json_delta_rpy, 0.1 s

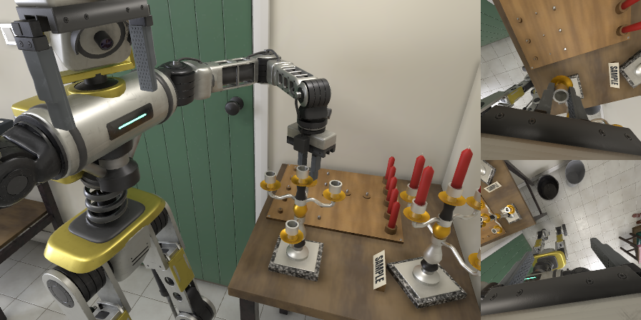R 285 -187 533, 0 0 -100, 0 -100 0, 110. L 378 289 189, 0 0 -100, 93 -37 0, 26. Base. Camera 571 -433 648, -41 77 -50, 89 45 -3

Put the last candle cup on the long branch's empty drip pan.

{"left": {"position": {"x": 0.0, "y": 0.1, "z": -0.6}, "grip": 0.18}}
